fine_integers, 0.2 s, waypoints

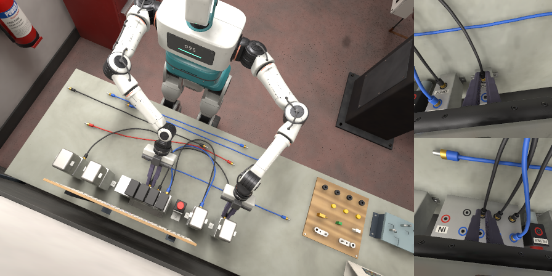R 655 51 63, 69 1 -72, -1 100 0, 12. L 655 402 62, 46 -1 -89, 2 100 0, 12. Base. Camera 781 213 1241, -33 -1 -94, -37 92 12
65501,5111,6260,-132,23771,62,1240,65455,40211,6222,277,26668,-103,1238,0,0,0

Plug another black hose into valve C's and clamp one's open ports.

67486,5107,6246,-150,23600,116,35,67437,40216,6256,279,26451,-130,34,-24,-4,2
